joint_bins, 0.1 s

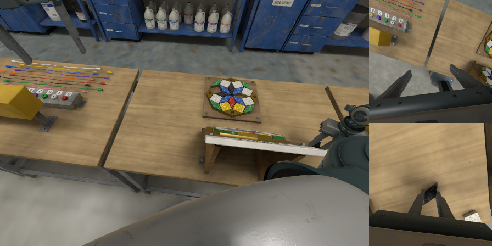R joints 69 105 -118 99 -92 41 45, 203 -722 40, 0 0 -100, -78 -62 0, 36. L joints 112 33 -95 92 -71 97 -121, 621 173 469, 0 0 -100, 0 -100 0, 128. Torso joints 863. Base. Head -20 57. Camera 120 -27 734, 51 -18 -84, -34 -94 0

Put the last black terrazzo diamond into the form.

133 126 130 130 125 135 140 1 127 128 128 128 128 127 128 255 130 128 128 128 128 128
